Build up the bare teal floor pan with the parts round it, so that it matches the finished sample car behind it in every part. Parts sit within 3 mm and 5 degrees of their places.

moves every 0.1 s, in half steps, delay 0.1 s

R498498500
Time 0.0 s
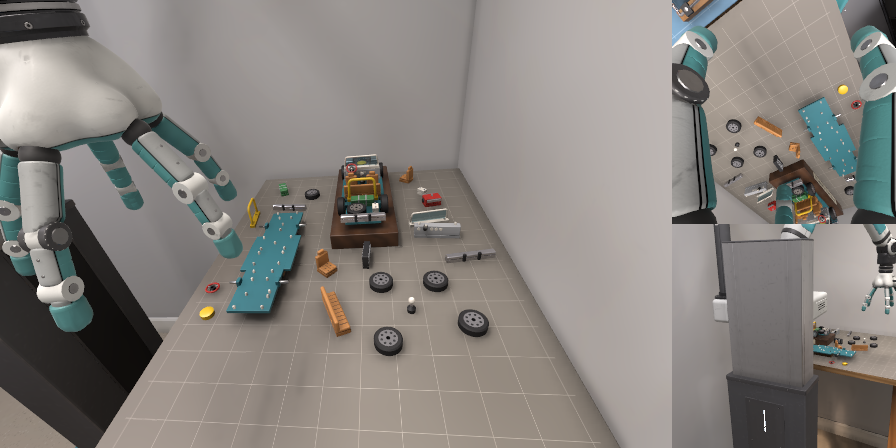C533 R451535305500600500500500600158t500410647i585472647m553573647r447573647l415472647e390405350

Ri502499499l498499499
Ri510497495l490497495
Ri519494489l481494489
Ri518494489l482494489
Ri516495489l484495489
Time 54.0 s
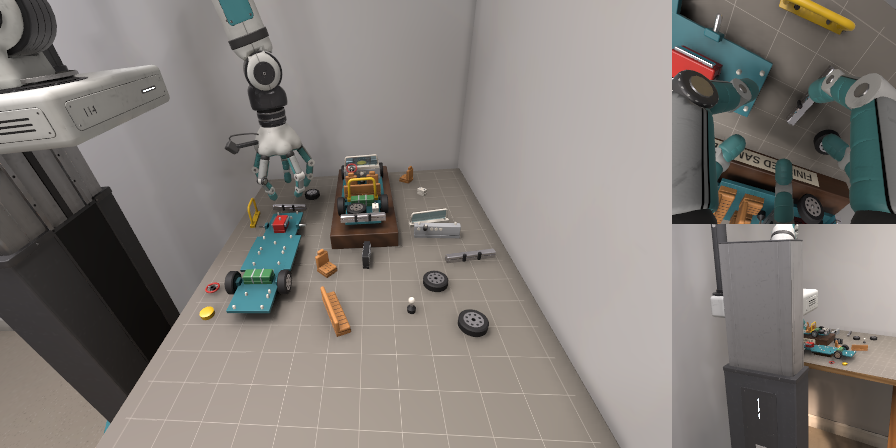C533 R460580421499600500555501583081t500451647i546485647m528539647r472539647l454485646e431420408

R508520605503534503500
R506530588504528501500
R505538567502520500500
R501540539502510500500
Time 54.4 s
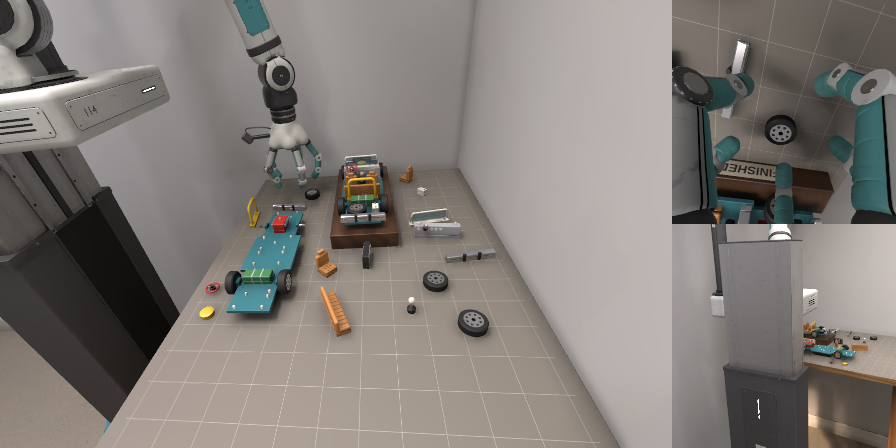C533 R461586442498600501573501569089t500448647i550484647m531543647r469542647l450484646e431427422

R500536518
R499522504
hold
hold
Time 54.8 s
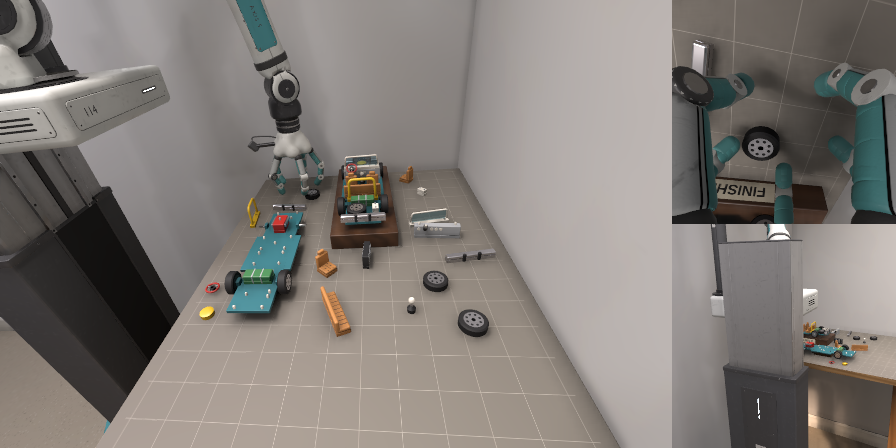C533 R462592446498600501575501567089t500448647i550484647m531543647r469542647l450484646e434434427

hold
R499504498
R500512498
R500516498
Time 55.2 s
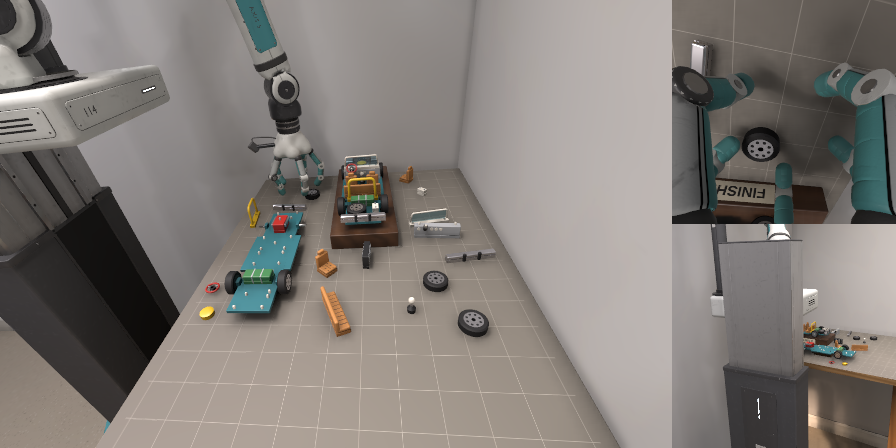C533 R462593446498600502575501567089t500448647i550484647m531543647r469542647l450484646e434434427

R499514498
R497514497
R499514498t500502500i498500500m499499500r501499500l502500500
R500508498t500503499i495501499m497496499r503496499l504501499
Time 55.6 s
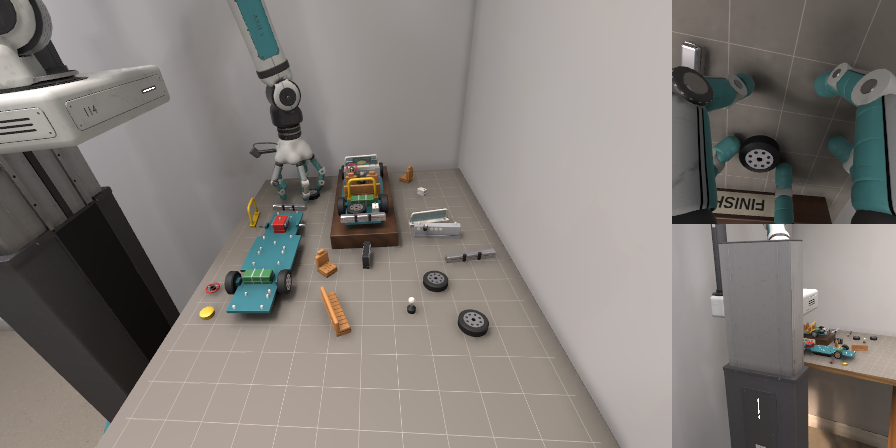C533 R462597446498600501574501567089t500448647i550484647m531543647r469542647l450484646e436437428

Rt500501500i499500500m499499500r501499500l501500500
R501500496t500501500i498501500m499498500r501498500l501501500
R503498497t500506499i492503499m495493498r505493499l508503499
R501498496t500515497i481506496m488483495r511484496l519506496
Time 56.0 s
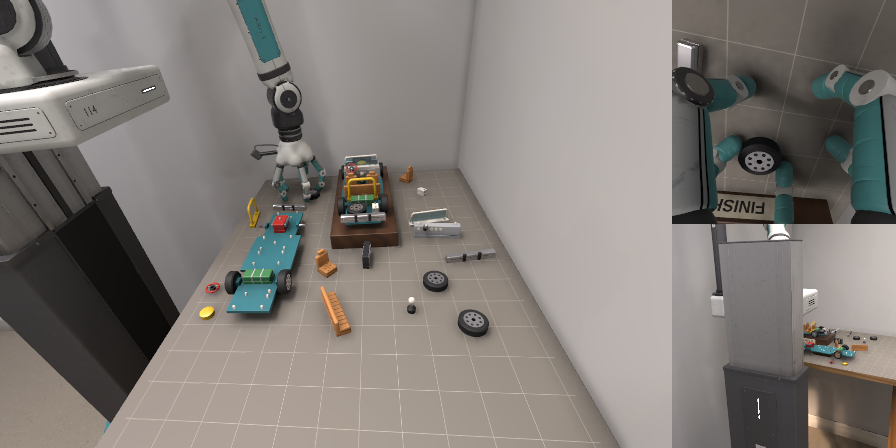C533 R462598446498600502575501567083t500450646i548484646m529540647r471540646l452485646e436438428

Rt500523494i470510490m482475490r518475490l530510490
Rt500517495i477507492m486481492r514479491l524509492
Rt500490503i513496504m508511504r491506503l490501503
Rr482509505l481504505
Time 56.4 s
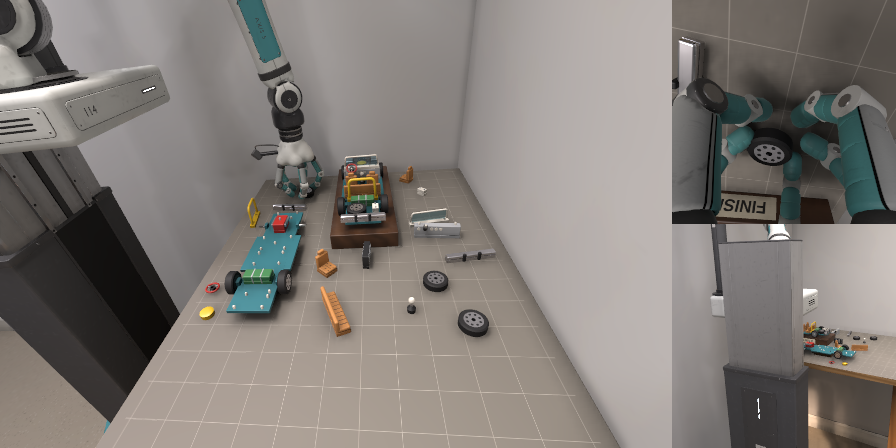C533 R462598446498600502575501567039t500471641i521493639m513518638r489531642l472482642e437438428

Rr479510505l479504505
Rt500495501r487506501l487503501
Rt500501500i501500500m501501500r496501500l496502500
Rt500504500i494502499m497495500r506493499l507502499
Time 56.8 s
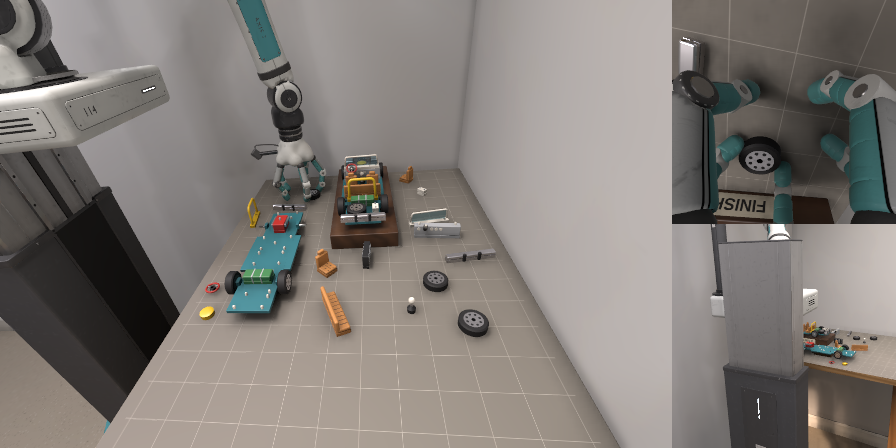C533 R462597446498600501575501567079t500454646i543486647m526536646r468541647l452486647e436438428

Rt500510498i485505496m491488497r513485496l518504496
Rt500515495i477507492m486481492r518478492l527507492
Rt500498501i504499501m503504501r500499500l501501500
R499496498m507510503l494502502
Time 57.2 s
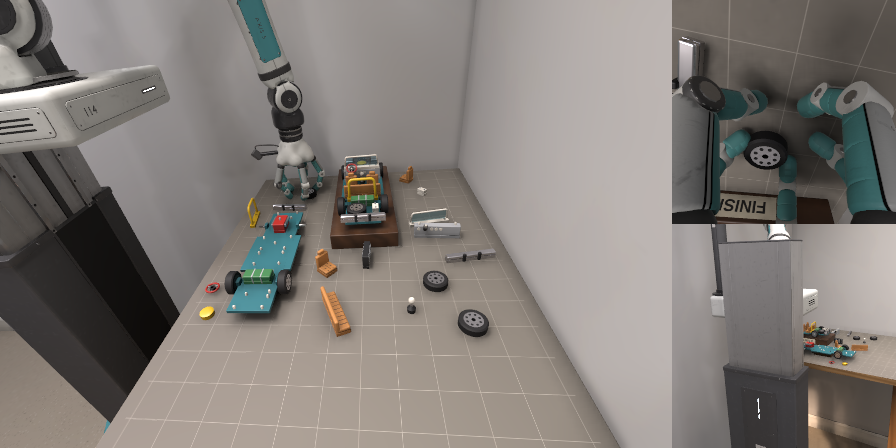C533 R462598446498600501575501567050t500466643i527491642m517523642r483533644l467483644e437438428

R499492498r491505503l490501503
R499480498r493501501l493503501
R500470492500500502500r495499501
R503464472496496507500i501499500l497504500
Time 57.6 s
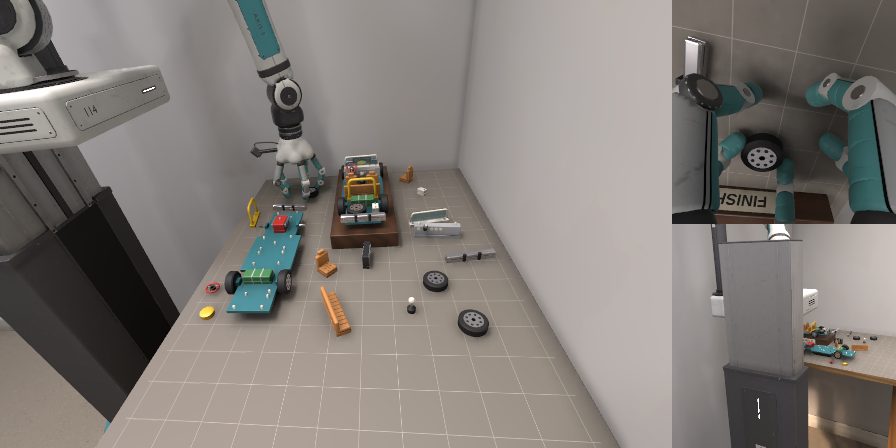C533 R463595445498600502575501567073t500457647i541487646m525535646r473538647l456485647e436437427

R503466445494490517500r498498500l499503500
R509470418494482527500r500497499l501503500
R512474400495476538500l502502500
R513478392498474543500r501496499l503502499
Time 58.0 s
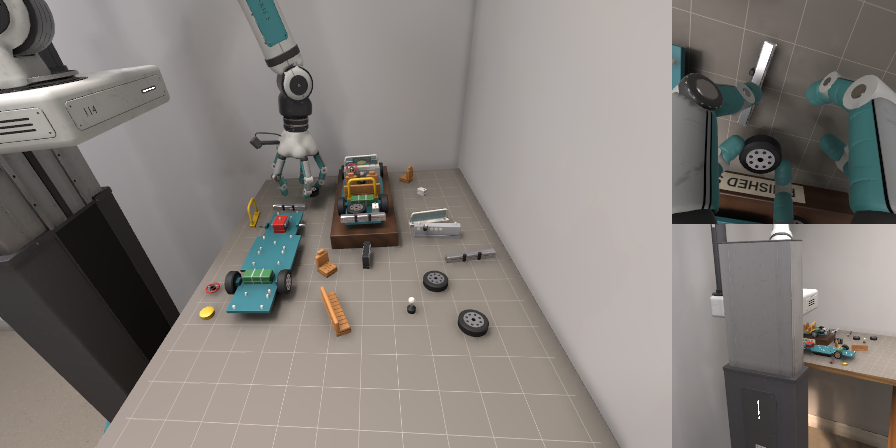C533 R464588432482598497566514573074t500457647i541486646m526536646r471538647l454486647e437433419

R512482390501474546500r501496499l504502499
R511488394506476545500r502496499l505503499
R510490399511478542500r502496499
R507492411512484536500r502495499l504503499
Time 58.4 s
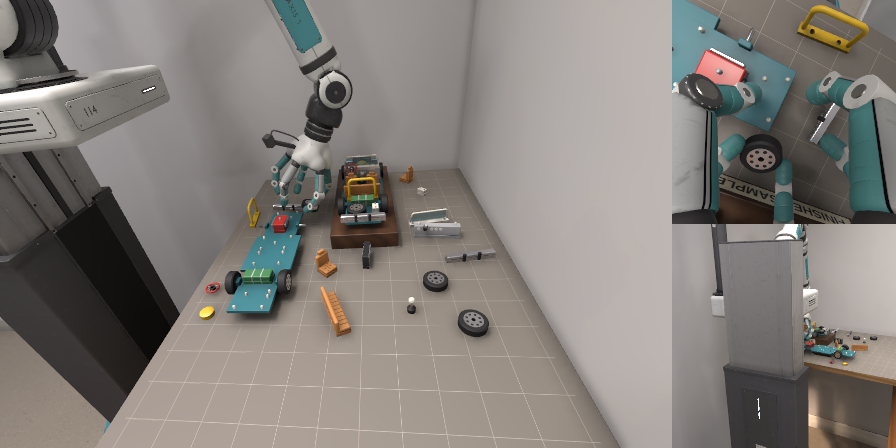C533 R466585409452588494544530585073t500457647i541486646m526536646r473537647l456486647e446439405

R505496427512490528500l504503499
R503504453506494516500
R502512476502498507500l504504499
R500510490
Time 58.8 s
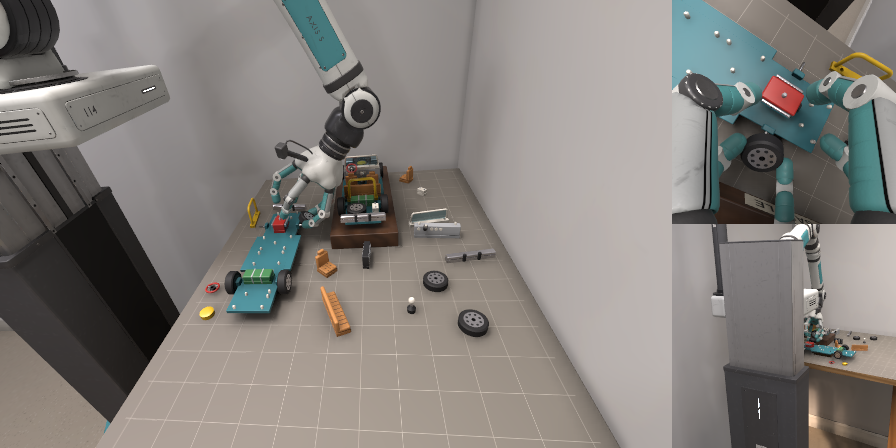C533 R467584395438578496533530589072t500457647i541486646m526536646r475536646l458485647e452448394

hold
R498498500r499495499
hold
Rr499494499
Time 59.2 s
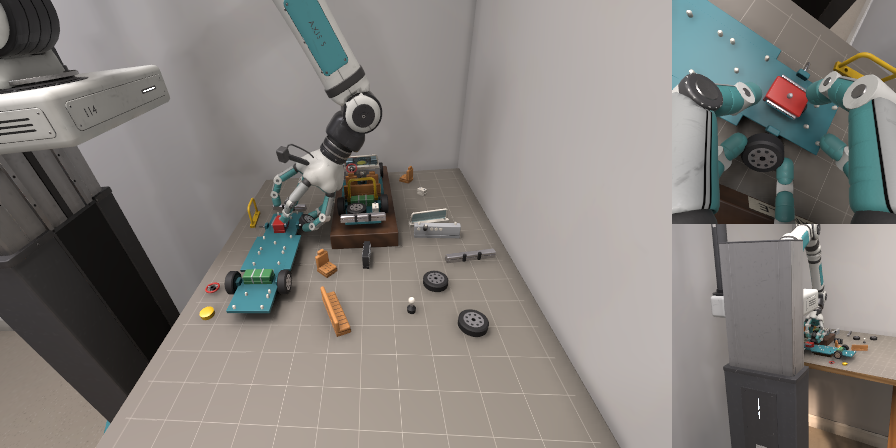C533 R467586395438578496533530589072t500457647i541486646m526536646r475537646l458486646e453449394

Rr499494500
R499498498l503505500
R501496496
R499494498
R494496499r499494499
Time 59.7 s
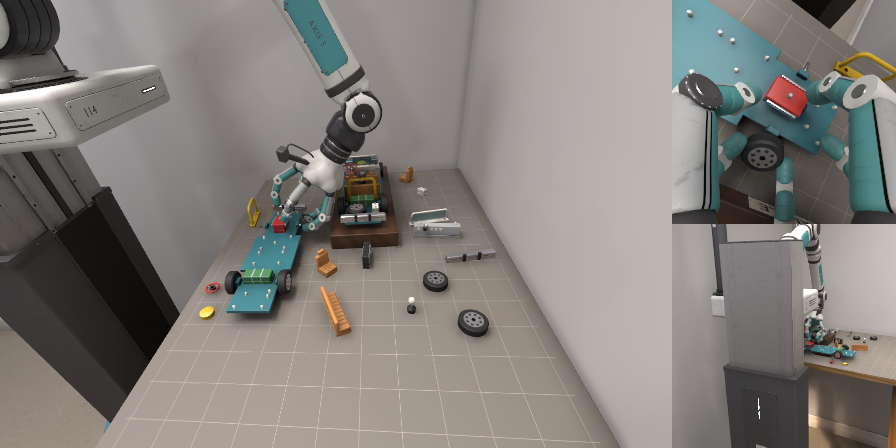C533 R467585395438578496533530589072t500457647i541486646m526536646r475536647l458485647e453449394

R492500498l503506499
R495506497
R499510498l503506498
R499510498r498493499
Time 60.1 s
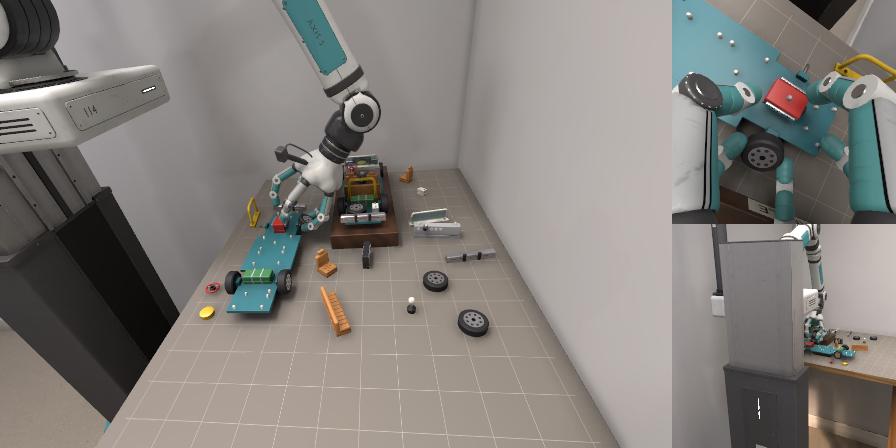C533 R466586395438578496533530589072t500457647i541486646m526536646r475536647l458486647e453449394

R497508497
R497506497l502506499
R497504497
R496502499r497493499l501507499
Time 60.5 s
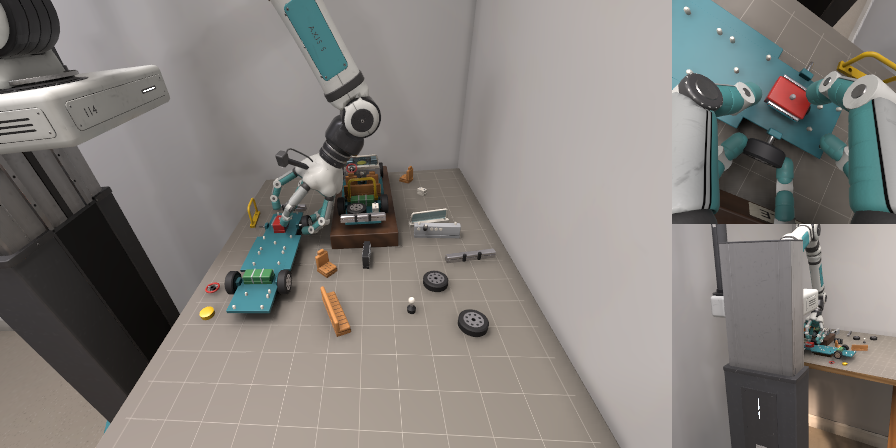C533 R466588394438578496533530589071t500457647i541486646m526536646r475536647l459486646e453451393

R492500498
R490498500
R488496499l501507500
R484498500l502507500
